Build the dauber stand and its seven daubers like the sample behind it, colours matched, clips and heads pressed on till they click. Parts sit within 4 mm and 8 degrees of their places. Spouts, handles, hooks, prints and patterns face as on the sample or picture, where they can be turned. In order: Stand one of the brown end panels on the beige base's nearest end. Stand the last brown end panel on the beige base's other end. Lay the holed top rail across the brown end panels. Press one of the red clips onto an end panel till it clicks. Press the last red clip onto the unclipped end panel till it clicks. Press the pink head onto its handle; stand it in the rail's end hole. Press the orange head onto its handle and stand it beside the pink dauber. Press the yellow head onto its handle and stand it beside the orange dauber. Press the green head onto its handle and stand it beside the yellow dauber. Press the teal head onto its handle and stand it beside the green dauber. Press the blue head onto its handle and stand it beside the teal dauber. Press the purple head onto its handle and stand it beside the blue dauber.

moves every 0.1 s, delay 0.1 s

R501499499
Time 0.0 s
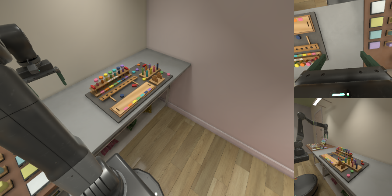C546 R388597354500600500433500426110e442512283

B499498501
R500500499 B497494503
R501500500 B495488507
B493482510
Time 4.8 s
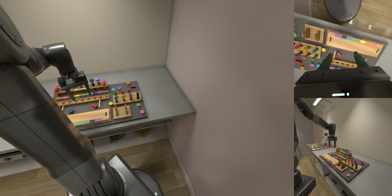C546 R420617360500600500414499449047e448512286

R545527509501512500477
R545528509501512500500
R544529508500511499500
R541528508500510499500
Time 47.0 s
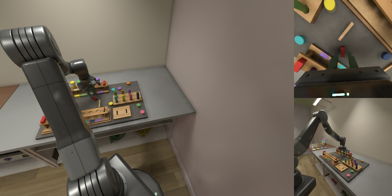C546 R405652400500600499448500414030e425537329

R500507499501503501500
R500516499501506501500
R501519499500504500500
R501516499
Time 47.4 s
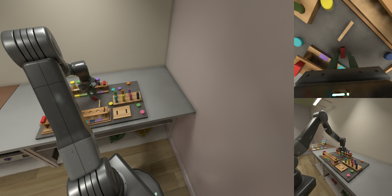C546 R405656400500600500444500417030e424539332

R500510499
hold
R500499499
hold
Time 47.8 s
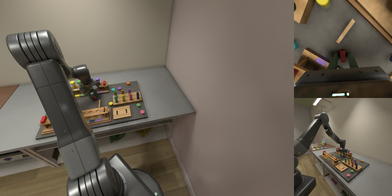C546 R405660400500600500444500417030e423540333

R500499499500500500477
hold
hold
hold
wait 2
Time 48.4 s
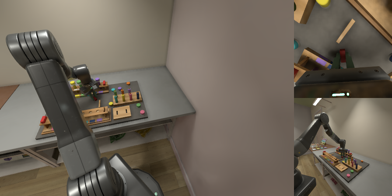C546 R405660400500600500444500417015e423540333

R501498499
R501490499
R502481497500502500500
R509474487500507500500
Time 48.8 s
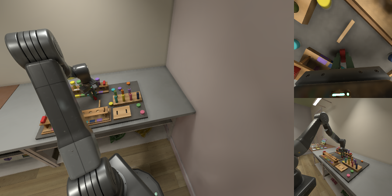C546 R405656400500600500443500418015e424538331

R518471476500512500500
R525474470500516500500
R527479467500518500500
R527484466500519500500
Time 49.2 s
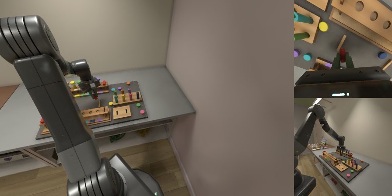C546 R415645388499600500426500433015e432527319

R527486466500519499500
R527488466499519499500
R527490467499519500500
R526493468500518500500
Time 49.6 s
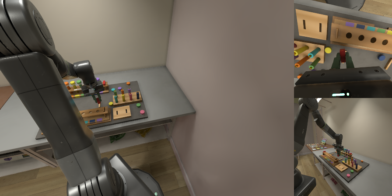C546 R427640374500600500409500458015e441519307

R523495471500516500500
R517499479500512500500
R510502487499507500500
R504502494
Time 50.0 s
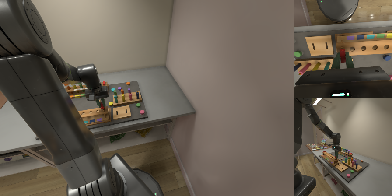C546 R435640365499600500403499475015e445516300

R501500498
hold
hold
R500502499
R500505500
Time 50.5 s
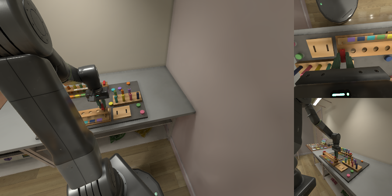C546 R435640364500600500403499475015e445516300

R500507500
R500507499
R500509499
R500511499
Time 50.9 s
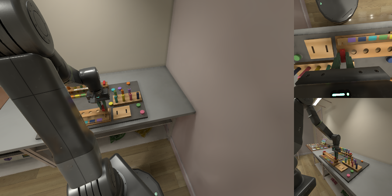C546 R435644364500600500403499475015e444517303

R500512499
R500511499
R500512499
R500512499
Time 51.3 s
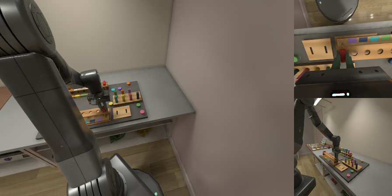C546 R435646365499600500403500475015e443517305

R500507499
R500501499
R500500499
hold
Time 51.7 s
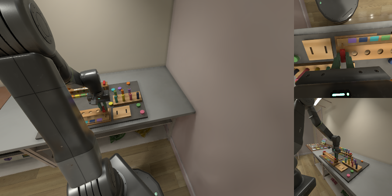C546 R435646364500600500403500475015e443517304

hold
R500500499500500500527
hold
hold
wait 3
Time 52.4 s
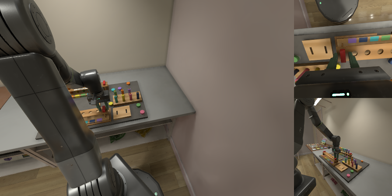C546 R435646364500600500403500475042e443517304

hold
hold
R501495500
R502488500
R507479499
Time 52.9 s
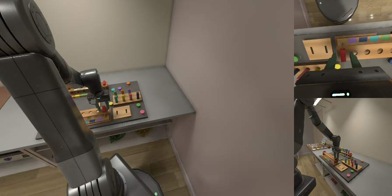C546 R435643364500600500403500475042e444517302

R517472500
R529475501
R541485502
R547496503
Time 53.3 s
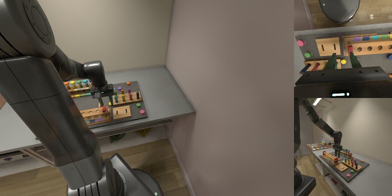C546 R447634365499600500403499475042e451514296

R549505503
R549512503
R548515502
R546518502
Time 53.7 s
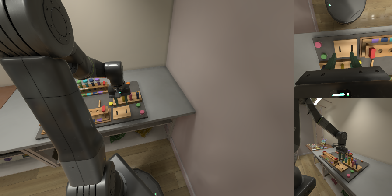C546 R469638367499600500403499475042e457515301

R545521503
R543522503
R539522502
R529519501
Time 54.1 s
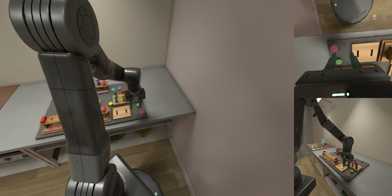C546 R488647368499600499403499475042e465519312

R517514501
R508508500
R503504499
hold
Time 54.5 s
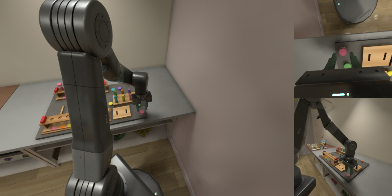C546 R493652369499600500403499475042e467522316

hold
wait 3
R499499500
hold
hold
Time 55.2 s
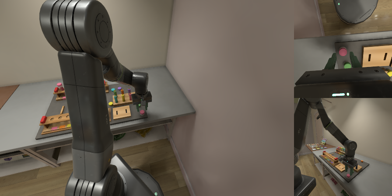C546 R493652369500600500403500475042e467522316

hold
R499508499
R499516499
R499518499
R500516499
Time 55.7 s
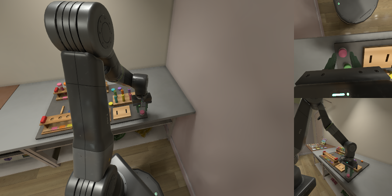C546 R493656369500600499403499475042e468524320

R500510499
hold
hold
hold
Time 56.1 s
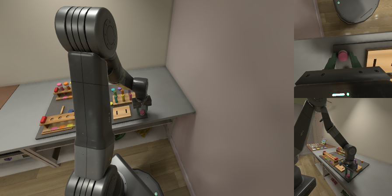C546 R493660369500600500403500475042e468525322

R499499499500501500476
hold
hold
hold
hold
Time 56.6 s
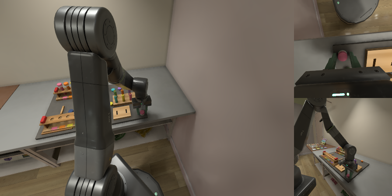C546 R493660369500600500403499476029e468525322

hold
R500496500
R500489500
R497478503
